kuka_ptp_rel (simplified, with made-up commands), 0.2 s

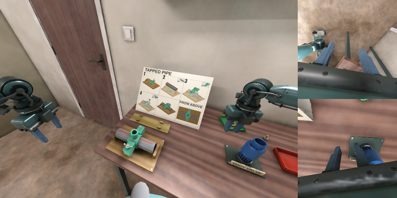R joints 115 75 -122 106 -86 82 40, 409 -398 112, -1 0 -100, -19 -98 1, 31. L joints 89 73 -87 105 -89 93 -67, 422 376 137, 0 0 -100, 99 -15 0, 60. Torso joints 358. Base. Camera 117 -6 503, 82 -5 -58, -6 -100 0

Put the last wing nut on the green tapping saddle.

R: PTP_REL {A1 -1.08, A2 2.94, A3 0.52, A4 -5.94, A5 -0.59, A6 0.46, A7 -0.49}
